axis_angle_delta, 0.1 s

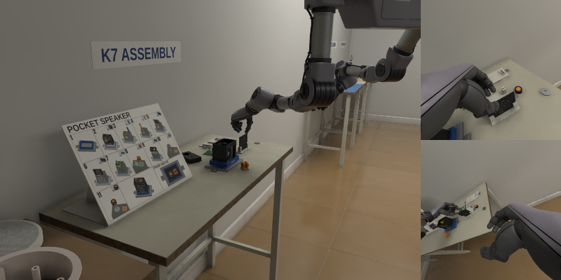R 475 -77 193, -66 63 -41, 75 48 -46, 43, tips 15 18 124, 23 76 126, 5 76 125, -11 40 66, -27 37 59. L 447 317 103, 28 -17 -94, -76 -64 -12, 20, tips 15 -29 124, 22 -65 125, 5 -64 125, -11 -40 66, -27 -37 59. Base. Camera -999 869 491, 93 -26 -27, -27 -96 0

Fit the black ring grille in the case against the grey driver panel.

right gripper: 4.3; thumb: 0.0 0.0 0.0; index: 0.0 0.0 0.0; middle: 0.0 0.0 0.0; ring: 0.0 0.0 0.0; little: 0.0 0.0 0.0
left position: 0.2 -0.3 -1.1; rotation: 0.01 0.02 -1.00 0.5; gripper: 2.0; thumb: 0.0 0.1 0.0; index: 0.0 0.0 0.0; middle: 0.0 0.0 0.0; ring: 0.0 0.0 -0.1; little: 0.0 -0.1 0.0
base: 0.0 0.0 0.0
